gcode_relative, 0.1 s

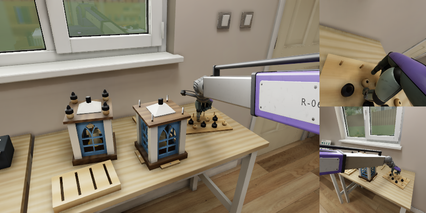R 860 -235 47, 0 0 -100, 75 -67 0, 20, tips 15 20 122, 15 75 123, 6 36 87, -8 31 78, -18 32 70. Base. Camera 88 312 550, 82 -35 -44, -39 -92 1

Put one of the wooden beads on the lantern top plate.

G91 G1 X0.0 Y0.4 Z-7.1 A0.0 B0.0 C0.0 S15.7
M100 (thumb) 0.0 4.2 0.0
M100 (index) 0.1 -4.9 0.0
